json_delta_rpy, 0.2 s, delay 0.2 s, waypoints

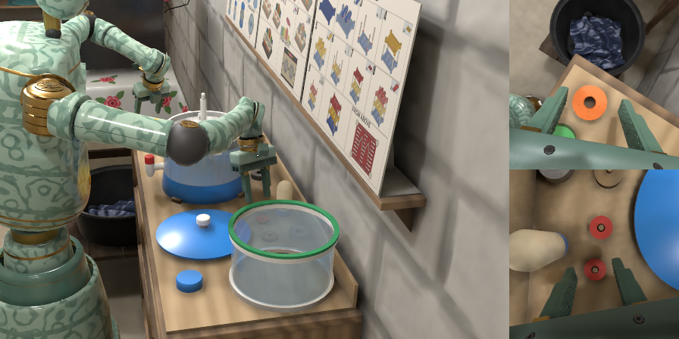R 577 -199 58, 8 -24 -97, -94 -35 0, 45. L 350 448 60, -14 40 -91, 94 33 0, 64. Base. Camera 222 -1633 848, 21 87 -44, 97 -23 2

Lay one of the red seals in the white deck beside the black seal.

{"right": {"position": {"x": 0.2, "y": 0.9, "z": 0.6}, "rotation": {"roll": 0.2, "pitch": -0.3, "yaw": 0.0}}, "left": {"position": {"x": -0.1, "y": 0.1, "z": 0.0}}, "base": {"forward": 0.2, "left": 0.5, "turn_left": 0.0}}
